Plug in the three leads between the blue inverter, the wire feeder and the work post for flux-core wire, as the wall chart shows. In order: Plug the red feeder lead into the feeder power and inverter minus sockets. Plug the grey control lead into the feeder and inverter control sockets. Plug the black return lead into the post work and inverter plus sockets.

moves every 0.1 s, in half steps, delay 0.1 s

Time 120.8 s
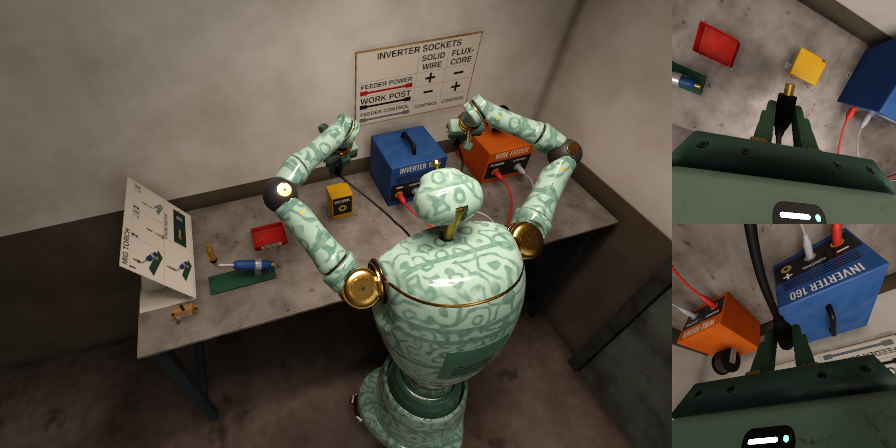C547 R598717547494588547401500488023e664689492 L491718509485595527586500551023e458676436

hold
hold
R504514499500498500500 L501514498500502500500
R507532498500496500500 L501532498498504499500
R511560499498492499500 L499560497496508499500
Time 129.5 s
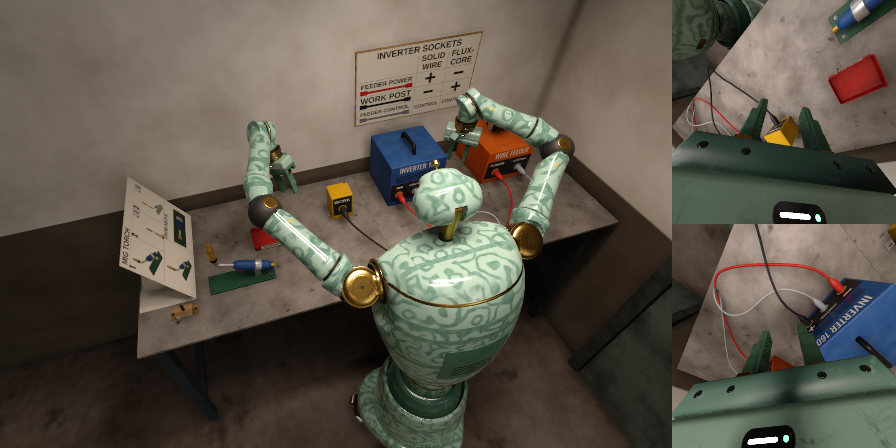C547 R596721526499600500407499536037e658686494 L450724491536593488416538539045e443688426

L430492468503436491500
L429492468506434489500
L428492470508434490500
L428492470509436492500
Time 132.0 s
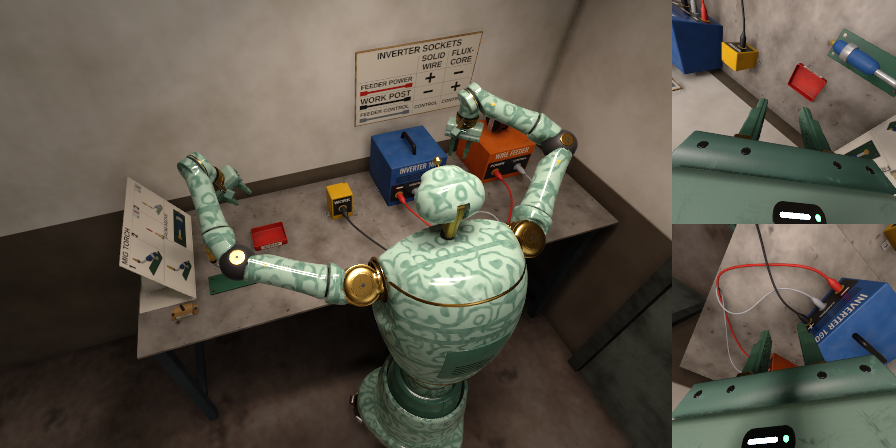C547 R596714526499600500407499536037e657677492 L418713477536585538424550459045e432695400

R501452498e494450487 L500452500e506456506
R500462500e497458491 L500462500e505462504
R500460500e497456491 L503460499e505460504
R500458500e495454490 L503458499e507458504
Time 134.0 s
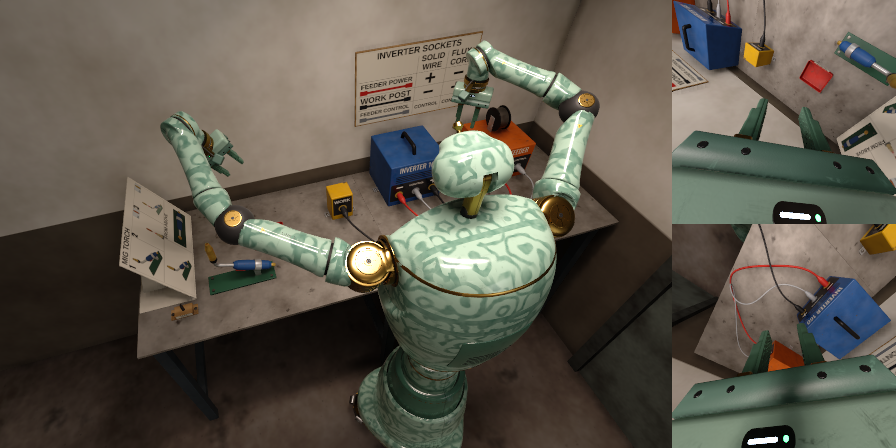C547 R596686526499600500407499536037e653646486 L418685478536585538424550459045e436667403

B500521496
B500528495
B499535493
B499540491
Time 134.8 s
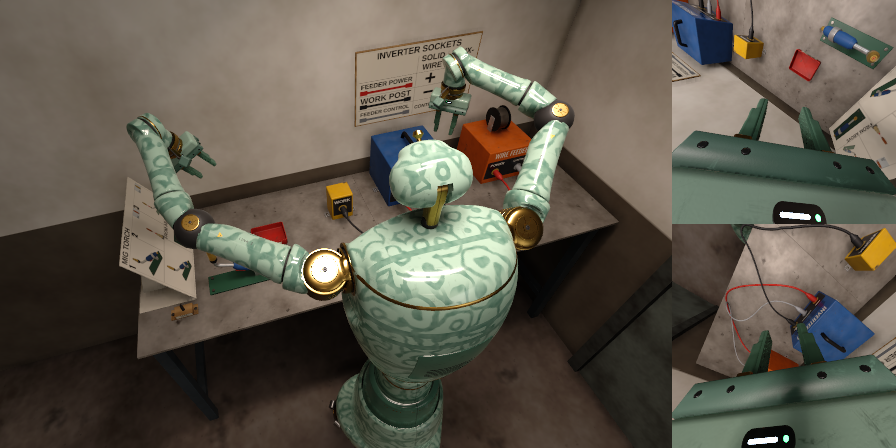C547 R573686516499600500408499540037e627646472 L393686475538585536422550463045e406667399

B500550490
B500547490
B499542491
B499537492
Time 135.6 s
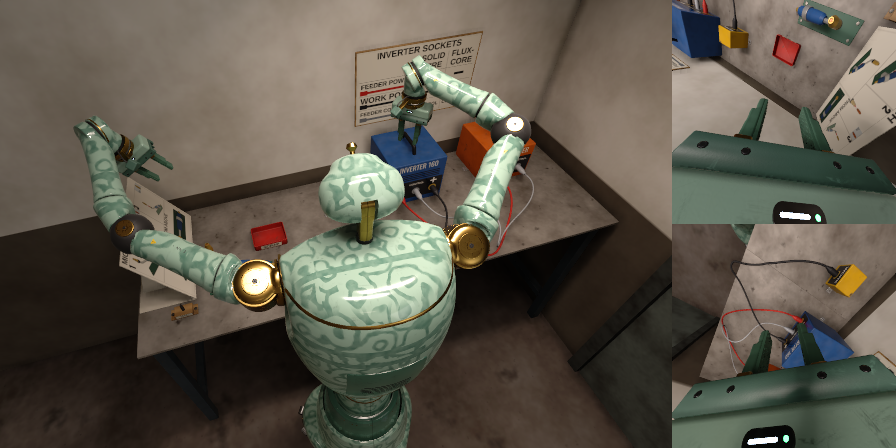C547 R547686505500600500410500544037e601646459 L365686473540585534420550466045e377667397

B499505499
B499509498
B498516497
B497524495
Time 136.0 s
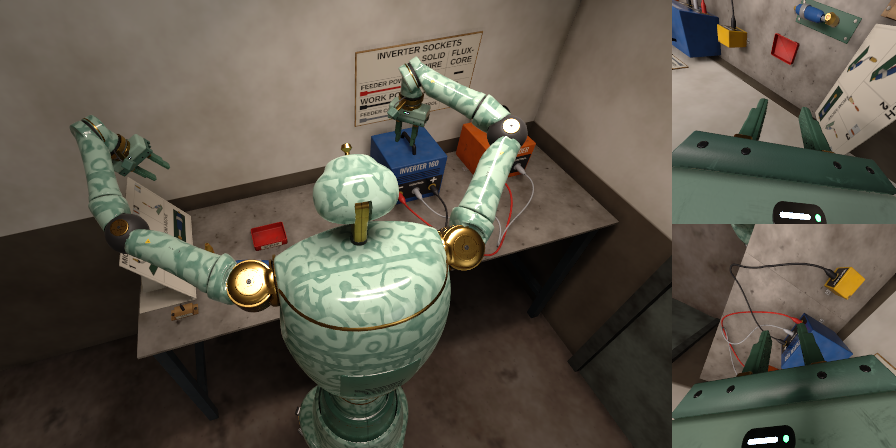C547 R545686504499600500411499545037e597646457 L363685473539586534420550467045e373667396

B497531494
B497536493
B496541492
B495545491
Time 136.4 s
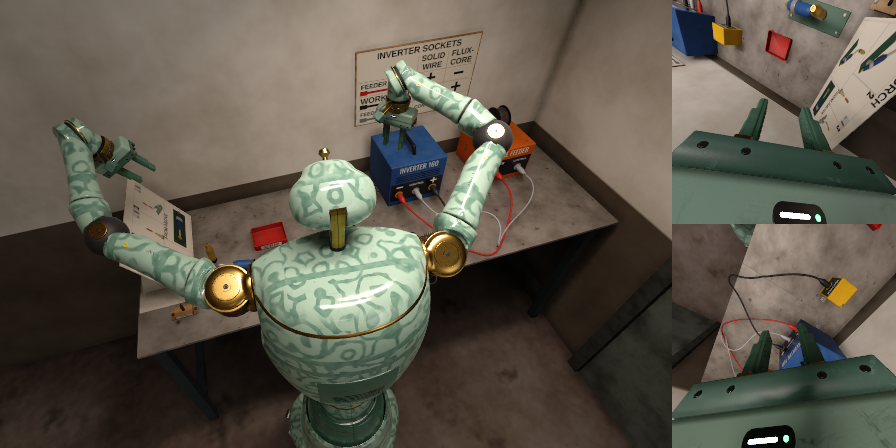C547 R533686499499600500411499546037e584646451 L351686471540585533419550468045e358667394

B495547490
B495548490
B495548490
B495546491
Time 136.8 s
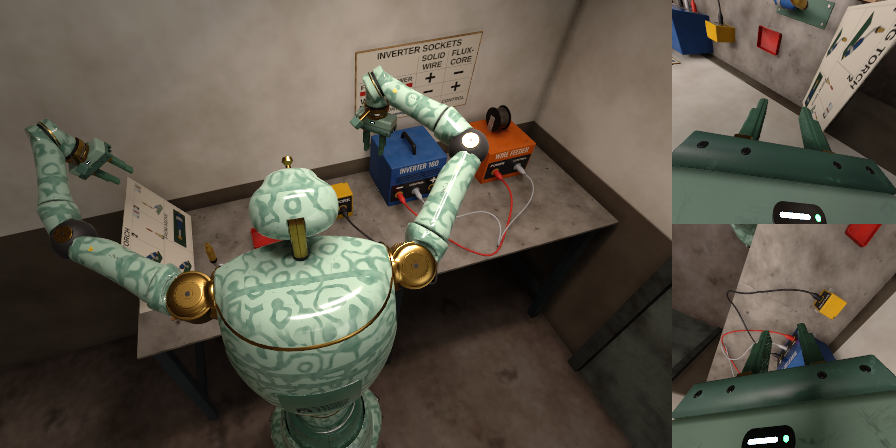C547 R517686491499600500413499549037e567646442 L334686469541585532419550471045e339667392

B495543492
B496540492
B497534493
B497527495
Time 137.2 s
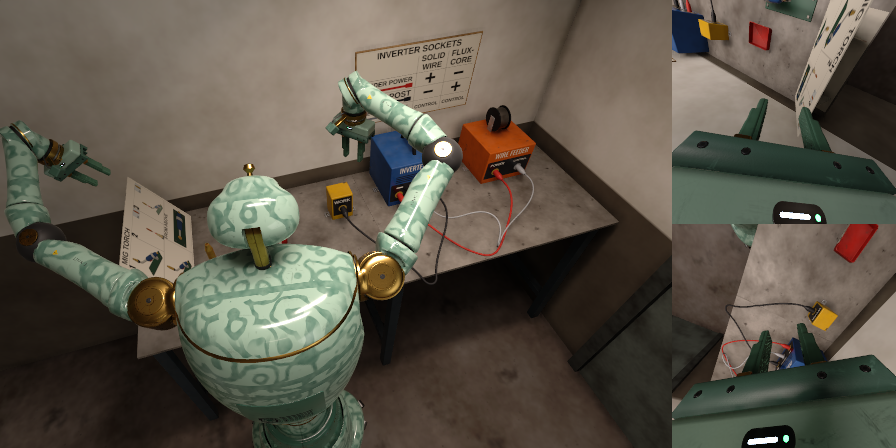C547 R503686485500600500414499551037e552646435 L319686467542585531418550473045e324667390

B498521496
B499513497
B499505499
hold
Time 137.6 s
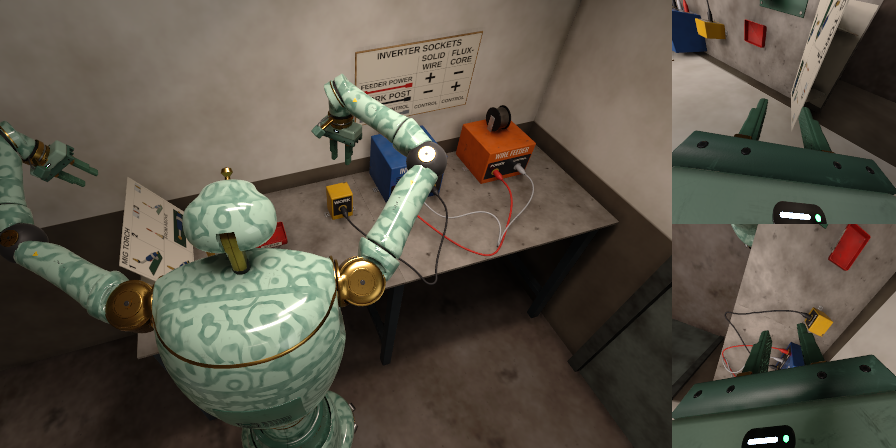C547 R497686483500600500415500552037e547646432 L313686467542585531418550474045e318667389

hold
hold
hold
L500518500500500500505
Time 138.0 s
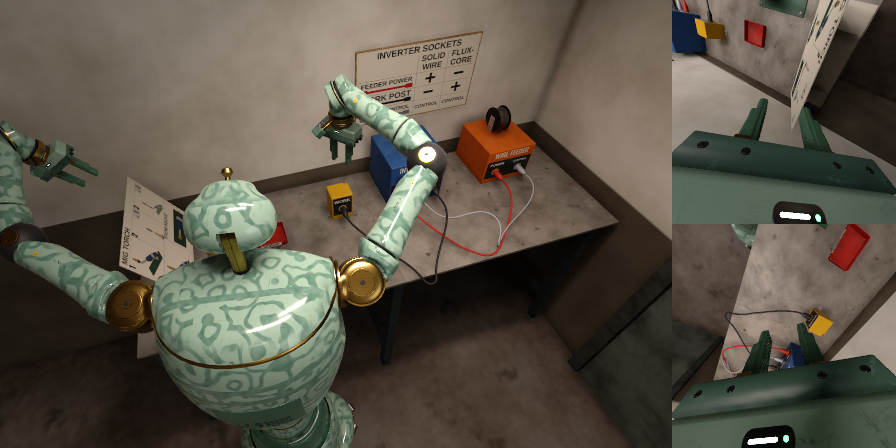C547 R497686483499600500415499552037e547646432 L313686467542585531418550474045e318667389

L504540503
L504564503
L501580504
L501588504
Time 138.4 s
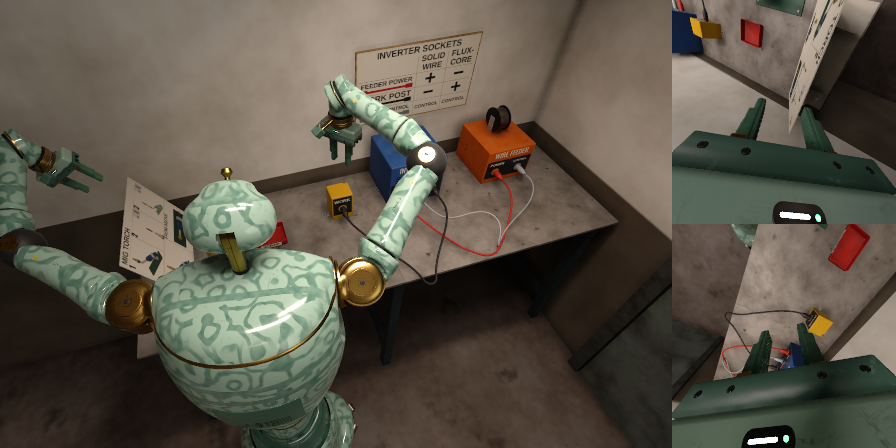C547 R497686483499600500415499552037e547646432 L314696467542585530417550474050e316674387

L503588505502500500500
L503588505
L503588505
L503586505
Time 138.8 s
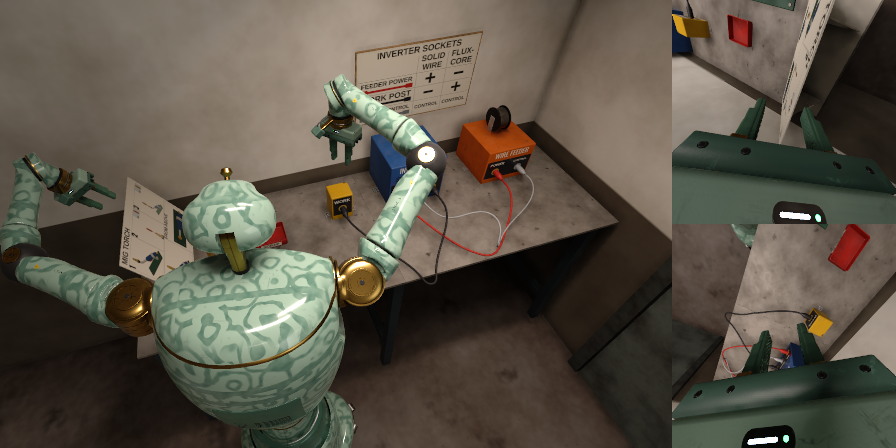C547 R497686483499600500415499552037e547646432 L314716469542585531417550474050e314682384

L507580507
L511564510
L515548510502500500500
L517538510
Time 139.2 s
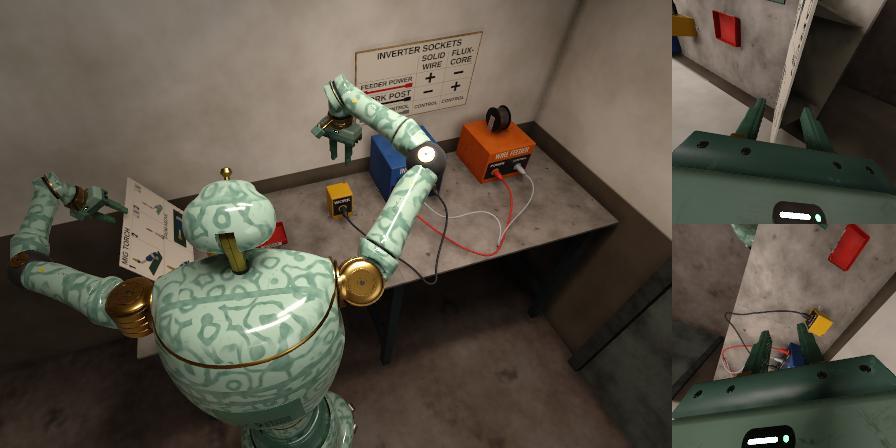C547 R497686483499600500415499552037e547646432 L316732471542585531418550474050e314688385

L517532510500498500460
L511520508500500500460
L506508503502500500461
hold
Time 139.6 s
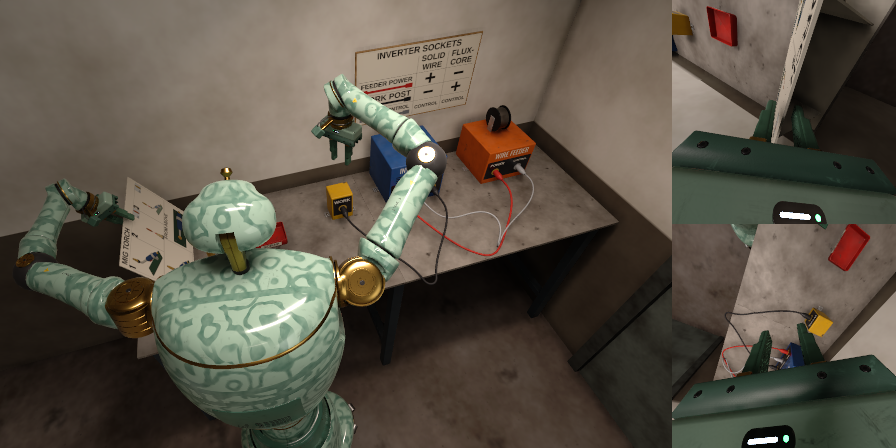C547 R497686483499600500415499552037e547646432 L319737473543585532418551474003e315689386

hold
L500502500500500500500
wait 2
L500494500
L500484500
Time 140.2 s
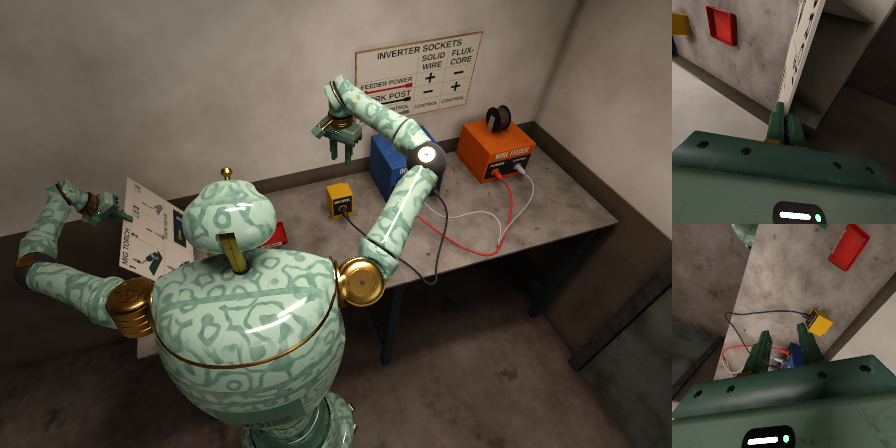C547 R497686483499600500415499552037e547646432 L319737473542585532418550474003e315689386

L500458500
L502432498
L502408500
L502392500
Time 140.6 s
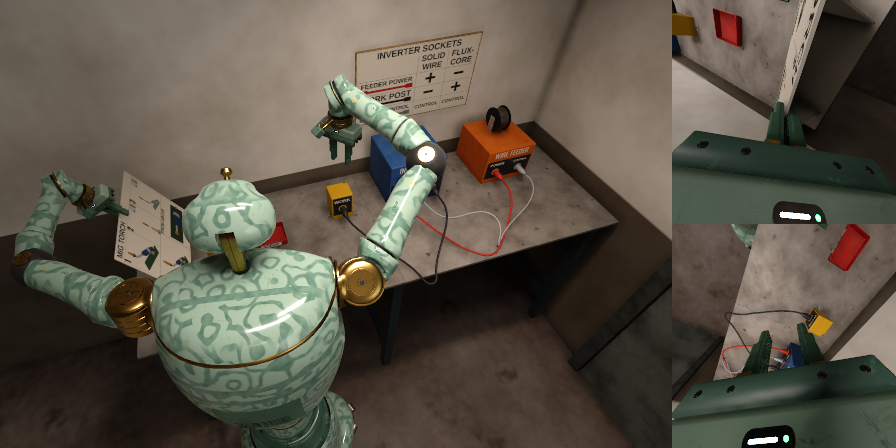C547 R497686483500600500415499552037e547646432 L319725473542586531417549474003e315685387

L502382502
L500380502
L500380502
L502382500
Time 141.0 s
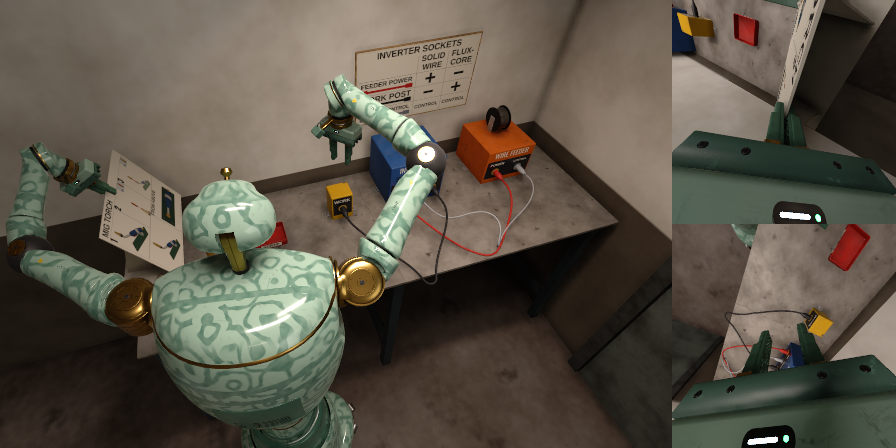C547 R497686483500600500415499552037e547646432 L319700473542586530417549474003e317675391

L502386502
L502392502
L502416502
L502444500
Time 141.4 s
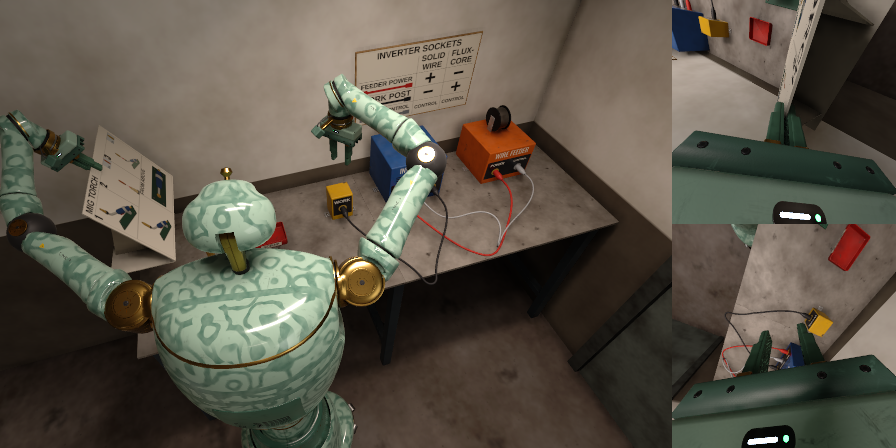C547 R497686483500600500415499552037e547646432 L319679473542586531417550474003e323663397

L500470500
hold
L500498498500500498500
L500498498
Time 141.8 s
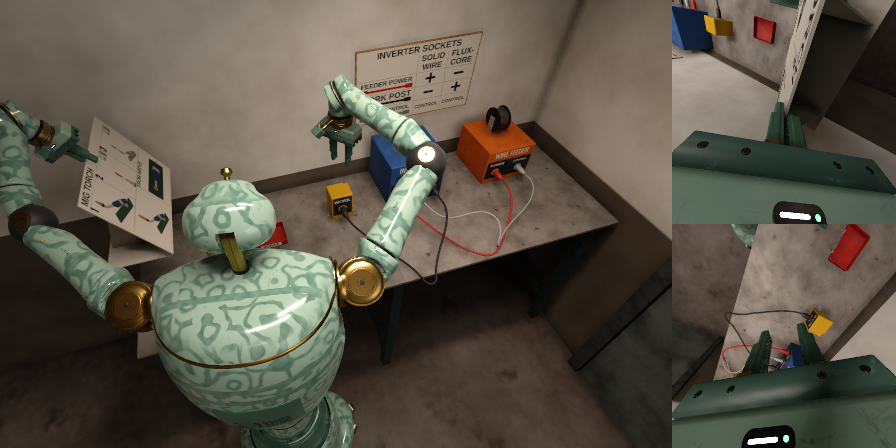C547 R497686483500600500415499552037e547646432 L319675473542585531417550474003e324661398

hold
hold
hold
B499498499
B497493498
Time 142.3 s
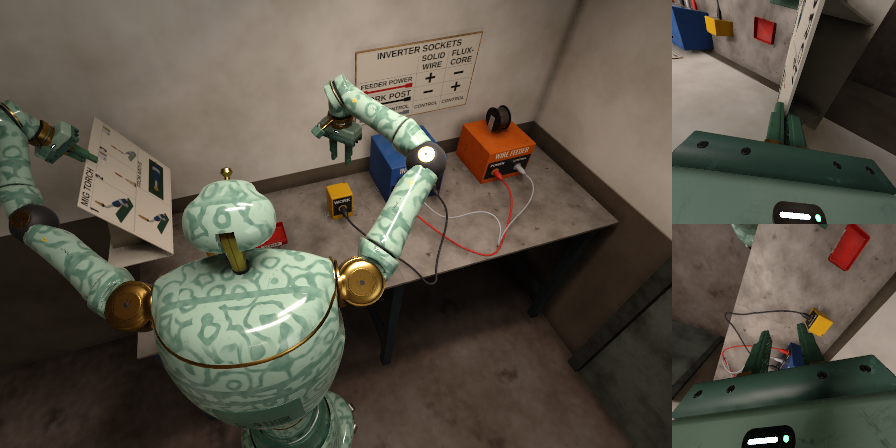C547 R497686483500600500415499552037e547646432 L319675473542585531417550474003e325660398

B494488497
L508494497502500498500 B492483496
B490477495
B488473494
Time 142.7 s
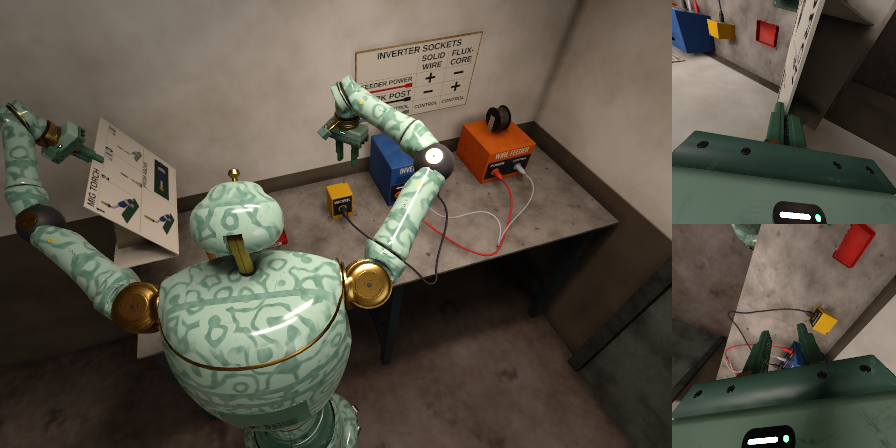C547 R505686480500600500415500553037e556646429 L327675473543585531417551475003e333661397

B486469493
B484465491
B482462491
B481458490
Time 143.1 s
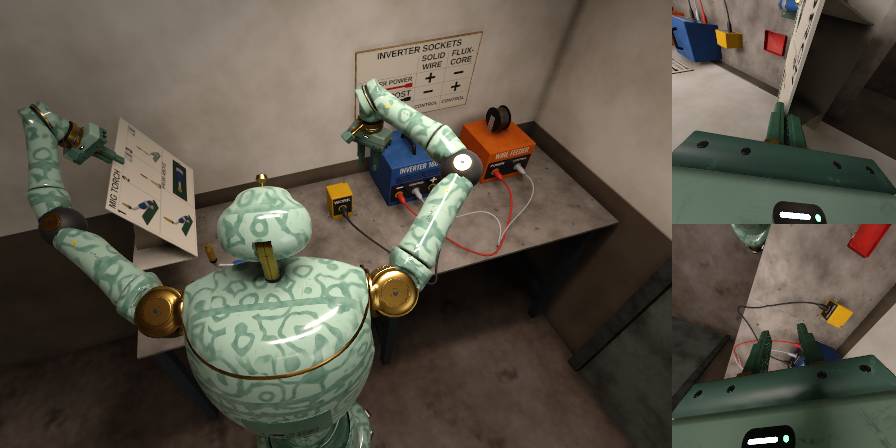C547 R522686475500600500416500555037e573646421 L344675471543585530417551477003e349661395

B480455490
L502496498 B479454489
B478453488
B478451488
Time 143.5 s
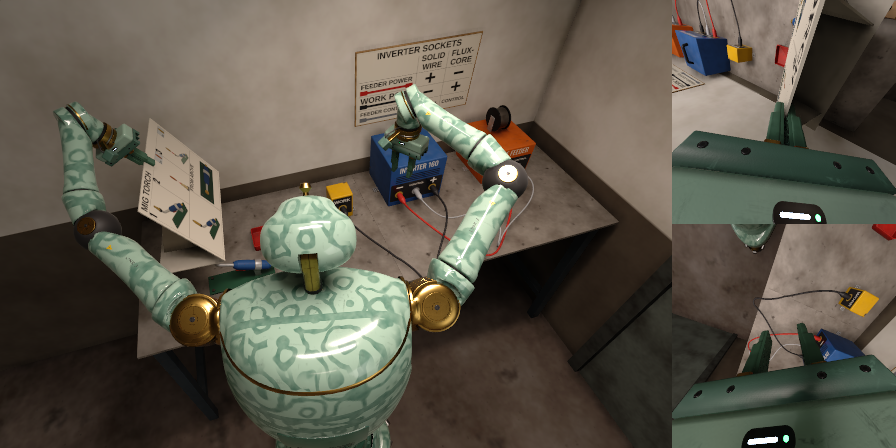C547 R547686466500600500418499558037e596646411 L369675469544585529416551480003e372661392

B478451489
B477451489
B478452489
B479453489
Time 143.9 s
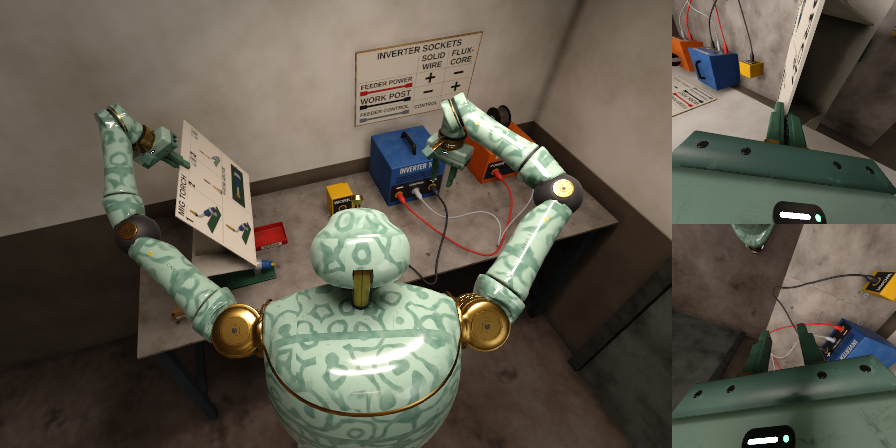C547 R573686456499600500420499560037e620646399 L395675464545585527415551483003e395661388

B479455489
B480458490
B482461490
B484464491
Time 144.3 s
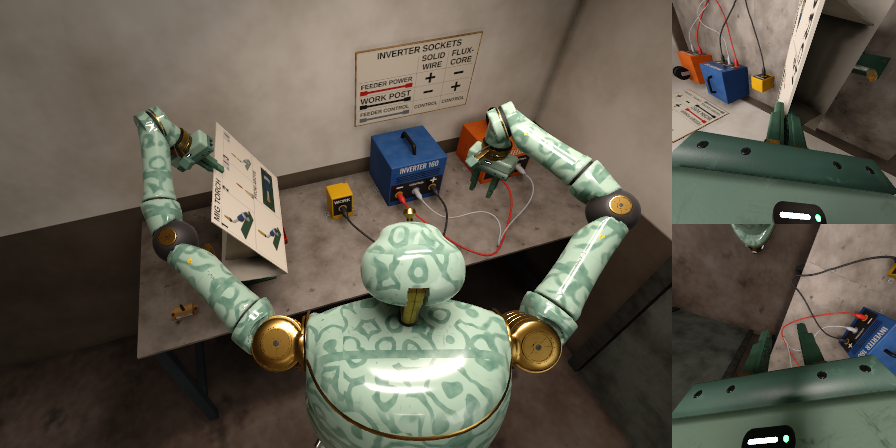C547 R597686445499600500422499563037e641646388 L419675460546585526415551485003e416661384

B485467493
B487471494
B489476494
B491481495
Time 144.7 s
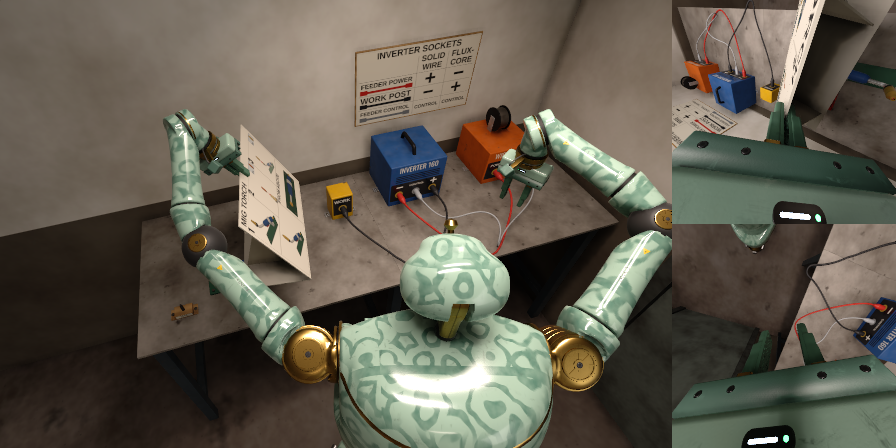C547 R613686438499600500424499565037e655646380 L436675456547585525415550487003e430661380

B494486497
B496491498
hold
hold
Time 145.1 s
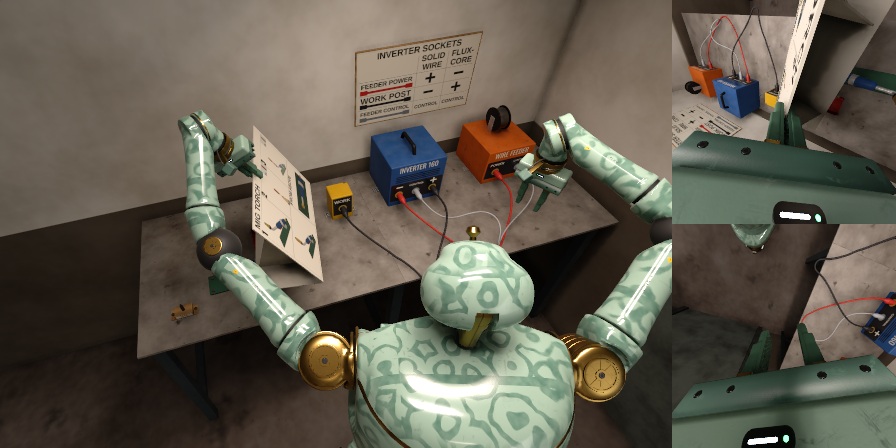C547 R619686435499600500424499565037e660646377 L442675455547585524415551488003e434661379

hold
hold
hold
hold
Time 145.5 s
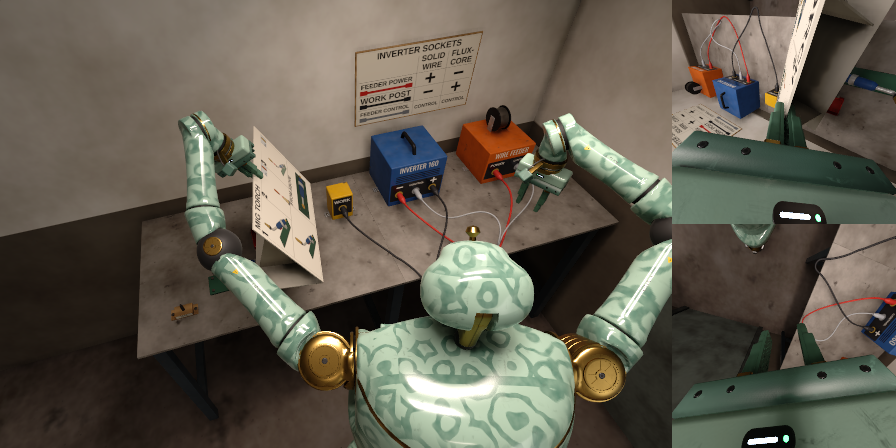C547 R619686435500600500424499565037e660646377 L442675455547585524415551488003e434661379

hold
hold
L524504489500508498500
L554512479500518498500
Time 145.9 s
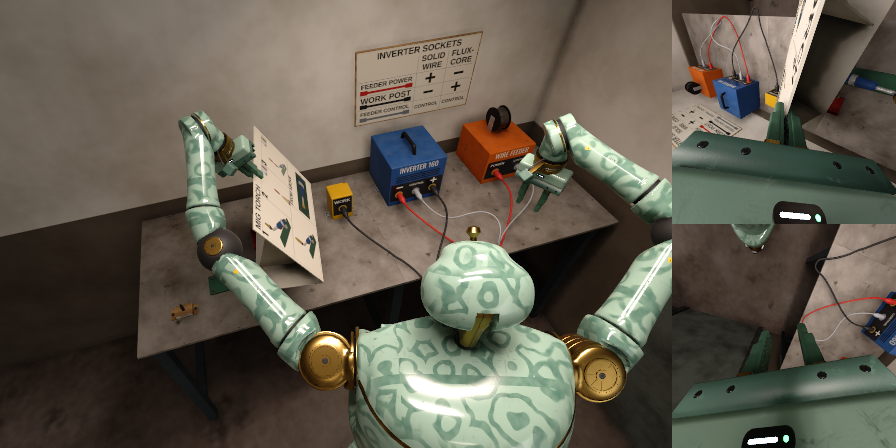C547 R619686435500600500424499565037e660646377 L442675455547585524415551488003e433662378

L581520468500528498500
L597526462500536498500
L607530460500538500500
L609530460500538500500
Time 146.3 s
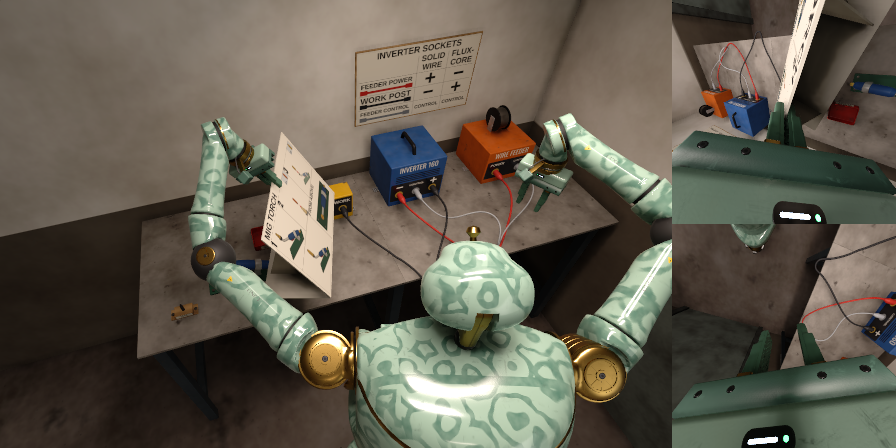C547 R619686435500600500424499565037e660646377 L460681448551585514414550508003e430668376

L607528458498538498500
L605528458498540498500
L605530460500538498500
L605536460500538498500
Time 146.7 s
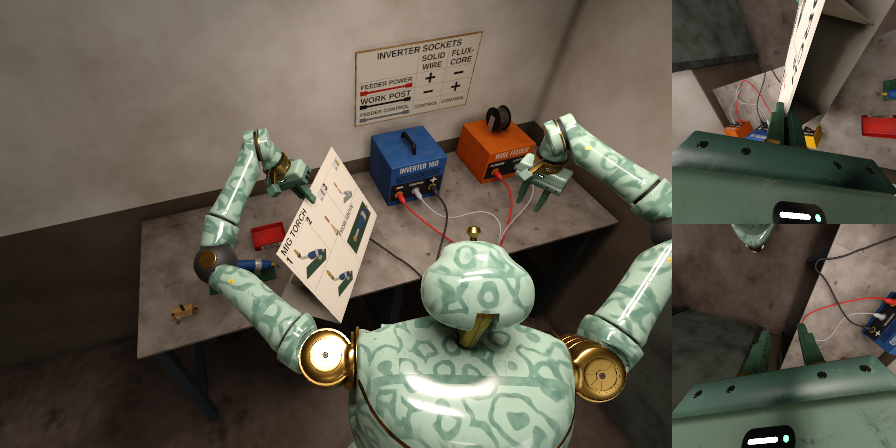C547 R619686435500600500424499565037e660646377 L483688440552585499420550532003e431672379

L599544462498536498500
L595552462498534500500
L593556462498534500500
L593556464498534500500
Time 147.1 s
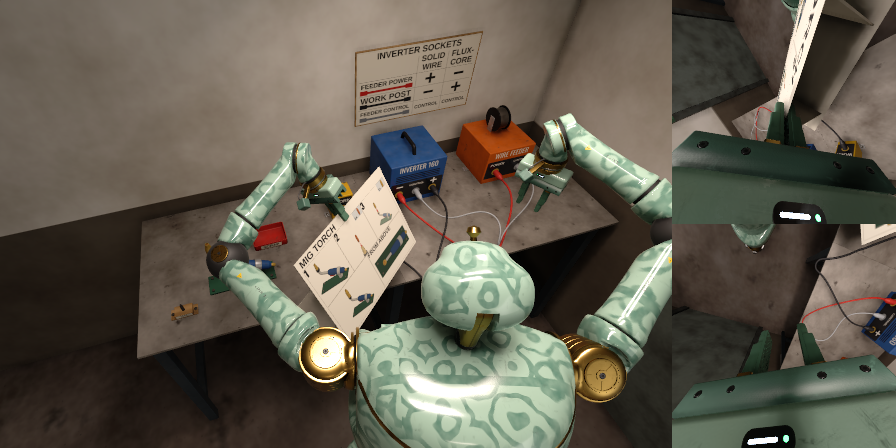C547 R619686435500600500424499565037e660646377 L504699432550585485430550552003e437677386

L593558464498534500500
L593558464500534498500
L593558464500534498500
L593558464500534500500
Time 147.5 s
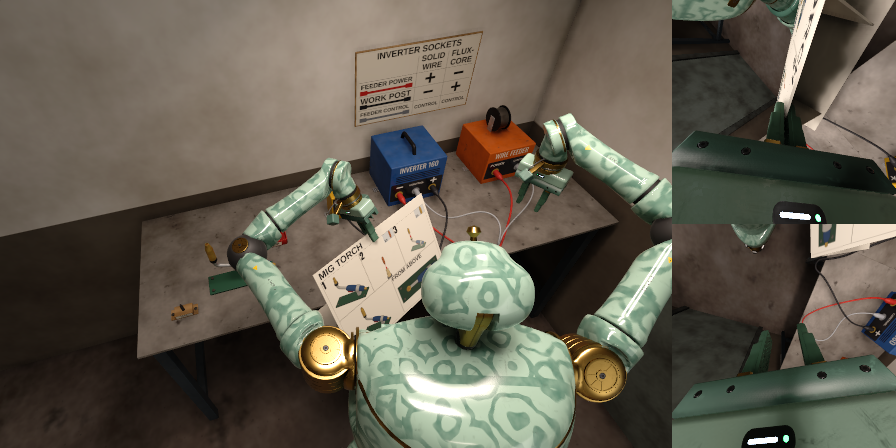C547 R619686435500600500424499565037e660646377 L524711425545585473446550568003e447683395

L591558464498534500500
L589558464498534500500
L585560468500532498500
L575564470500528498500
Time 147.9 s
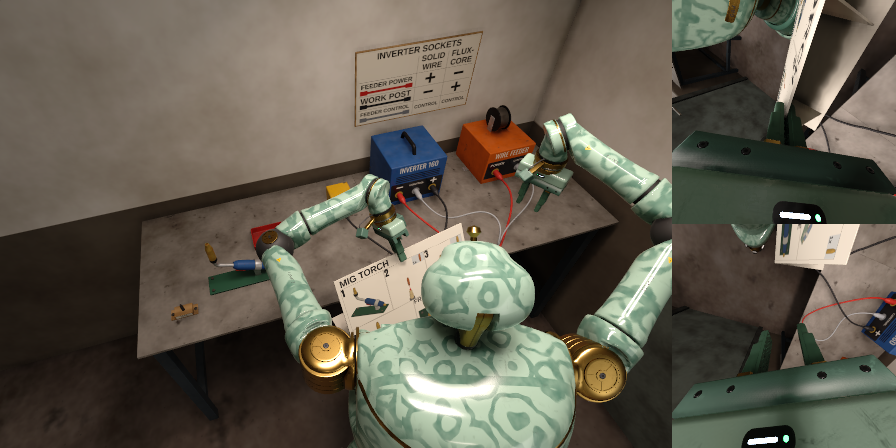C547 R619686435500600500424499565037e660646377 L544725417536585463464550579003e463688404

L548574479500518500500
L520582490
L504586498
L496582504498500500500
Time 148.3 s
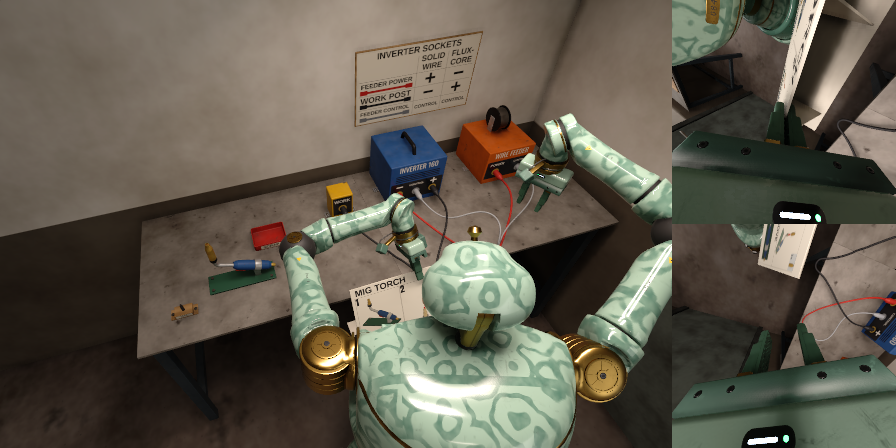C547 R619686435500600500424499565037e660646377 L553742414532586460473549583003e470697405

L491556524496500500500
L485530546494500498500
L479508562494500498500
L475498569494500498500
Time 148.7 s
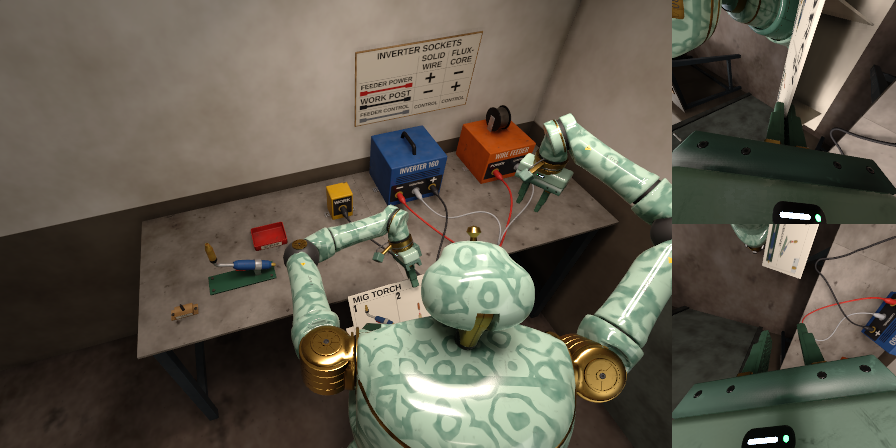C547 R619686435500600500424499565037e660646377 L550752421533584456474553581003e473700405

L479488562496500498500
L485480550496498498500
L491466528
L498454508
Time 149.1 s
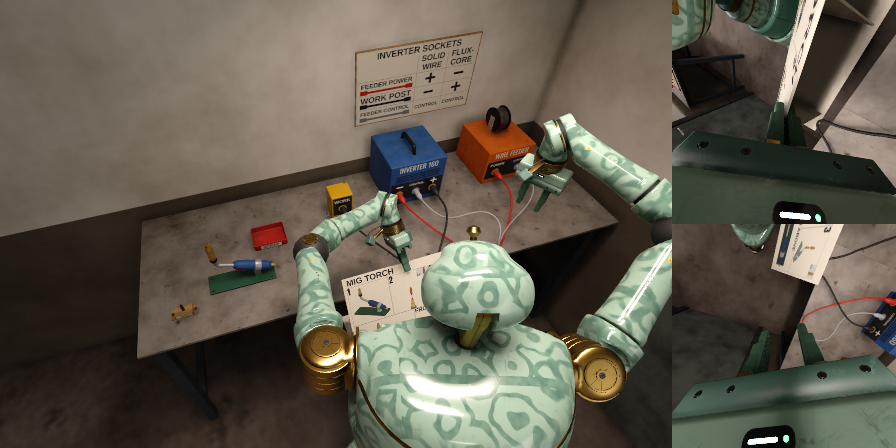C547 R619686435500600500424499565037e660646377 L546750434533582453475556579003e479696407

L500446500
L500446498
L500456500
L500468500
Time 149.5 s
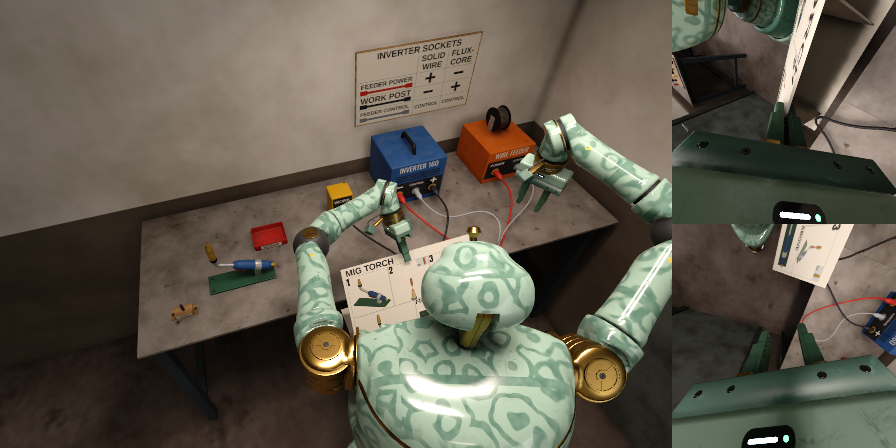C547 R619686435500600500424499565037e660646377 L546739434533582453475556579003e478690408

L500480500
hold
hold
hold
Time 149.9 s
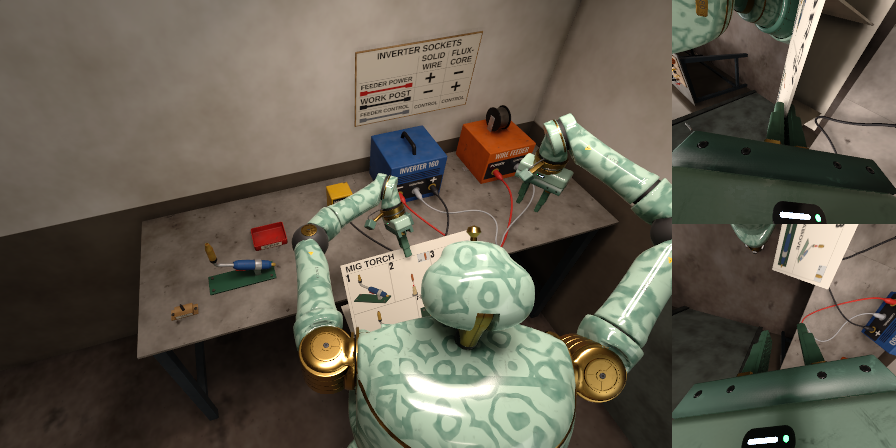C547 R619686435500600500424499565037e660646377 L546736434533582453474556579003e478689408

hold
hold
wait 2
L498494498498500500500
L498492498498500502500
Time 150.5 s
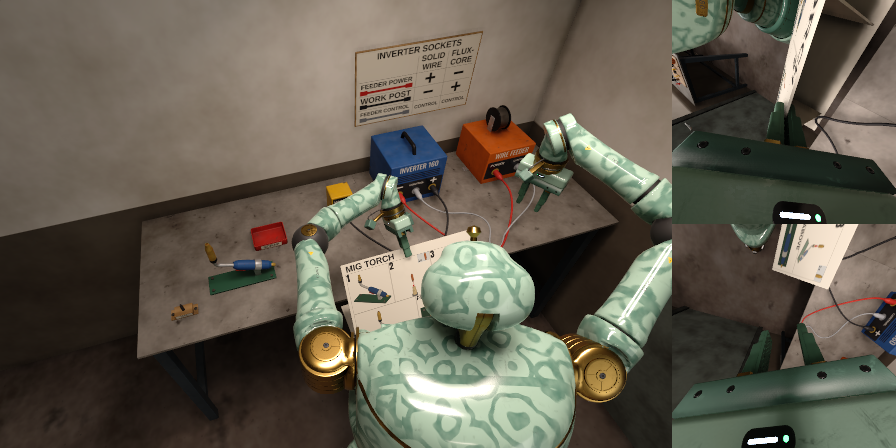C547 R619686435500600500424499565037e660646377 L546736434533582453474556579003e478689408

hold
hold
hold
hold
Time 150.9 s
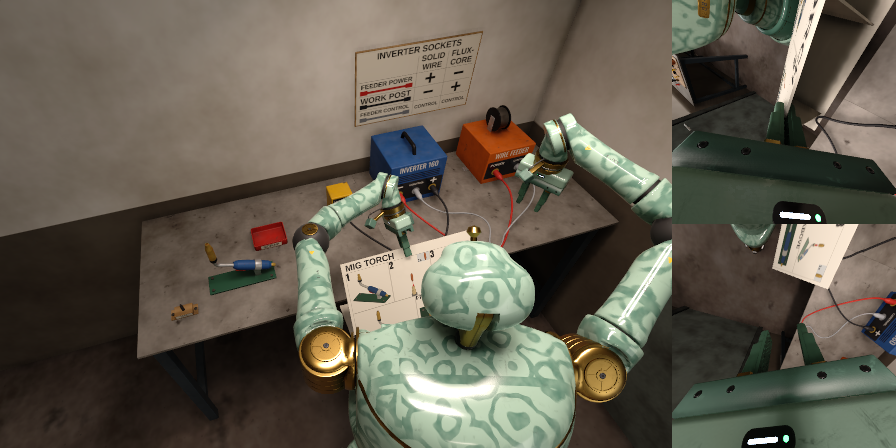C547 R619686435500600500424499565037e660646377 L546735434532582453474556579003e478688408

hold
B503501500
B506502500
B509503500
B513504500
